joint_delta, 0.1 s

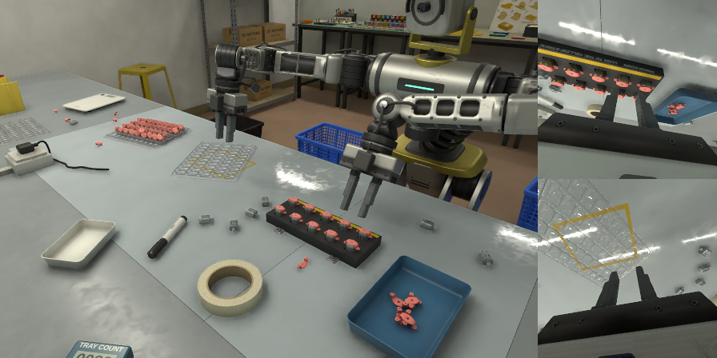R joints 97 73 -84 102 -90 93 -151, 447 -379 110, 18 0 -98, 0 100 0, 31. L joints 102 25 -101 111 68 -79 90, 474 49 73, 50 0 -87, 0 100 0, 31. Torso joints 236. Base. Camera 1046 352 486, -64 -60 -48, -68 73 -2

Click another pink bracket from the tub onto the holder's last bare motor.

R500500500500500500500500 L532580504567524494479500 B500500500
